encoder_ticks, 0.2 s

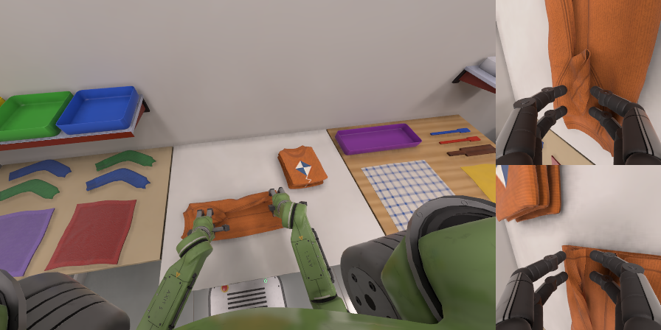R joints -6 -39 23 115 155 76 -14, 414 -177 856, 58 0 -82, -82 0 -58, 35, tips 18 -26 147, 18 25 146, -18 25 146, -18 -25 147. L joints -31 -45 22 121 4 -81 56, 360 117 866, 58 0 -82, -82 0 -58, 34, tips 18 25 147, 18 -25 147, -18 -25 147, -18 25 147. Torso joints 764. Base. Head -8 55. Camera 102 -10 1600, 57 -8 -82, -14 -99 0
1975,1603,2312,3357,3807,2909,1888,35,18,-26,147,18,25,146,-18,25,146,-18,-25,147,1698,1537,2302,3425,2099,1131,2684,34,18,25,147,18,-25,147,-18,-25,147,-18,25,147,764,0,0,2048,1956,2674

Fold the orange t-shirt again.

1970,1578,2310,3380,3805,2905,1896,36,18,-26,147,18,26,146,-18,26,146,-18,-26,147,1669,1515,2299,3441,2083,1130,2716,36,18,26,147,18,-26,147,-18,-26,147,-18,26,147,764,0,0,2048,1956,2674
